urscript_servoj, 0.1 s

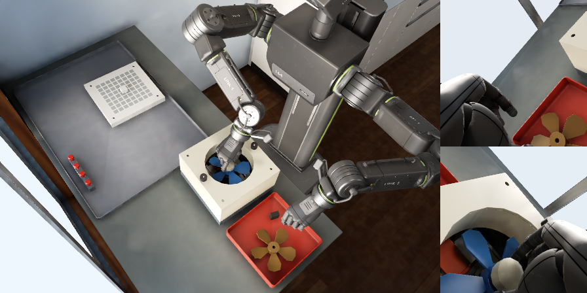R joints 117 6 -118 107 71 -64 104, 481 61 120, -2 -1 -100, 100 7 -2, 24, tips 13 13 105, 13 63 106, 6 37 54, -9 36 47, -18 35 43. L joints 131 76 -122 113 88 -59 23, 502 329 207, 0 0 -100, -97 25 0, 24, tips 12 -14 104, 12 -65 105, 6 -37 62, -8 -34 55, -18 -33 50. Torso joints 624. Base. Camera 920 417 1138, -39 -36 -85, -73 68 5
servoj([2.0386, 0.1086, -2.0512, 1.8644, 1.2354, -1.1175, 1.8067]) # right
rq_move(179) # right
set_thumb([0.013, 0.013, 0.105]) # right
set_index([0.013, 0.063, 0.106]) # right
set_middle([0.006, 0.037, 0.054]) # right
set_ring([-0.009, 0.036, 0.047]) # right
set_little([-0.018, 0.035, 0.043]) # right
servoj([2.2915, 1.3339, -2.1263, 1.9665, 1.5352, -1.0377, 0.3935]) # left
rq_move(179) # left
set_thumb([0.012, -0.014, 0.104]) # left
set_index([0.012, -0.065, 0.105]) # left
set_middle([0.006, -0.037, 0.062]) # left
set_ring([-0.008, -0.034, 0.055]) # left
set_little([-0.018, -0.033, 0.050]) # left
set_torso([0.624])
set_base([0.000, 0.000, 0.0000])

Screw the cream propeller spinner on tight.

servoj([1.9768, 0.2995, -2.0319, 1.8944, 1.2433, -0.7461, 1.0974]) # right
rq_move(172) # right
set_thumb([0.012, 0.013, 0.105]) # right
set_index([0.013, 0.066, 0.106]) # right
set_middle([0.006, 0.037, 0.060]) # right
set_ring([-0.009, 0.035, 0.051]) # right
set_little([-0.018, 0.034, 0.046]) # right
servoj([2.2911, 1.3342, -2.1266, 1.9657, 1.5352, -1.0374, 0.3924]) # left
rq_move(177) # left
set_thumb([0.013, -0.014, 0.104]) # left
set_little([-0.017, -0.033, 0.050]) # left
set_base([0.000, 0.000, 0.0004])
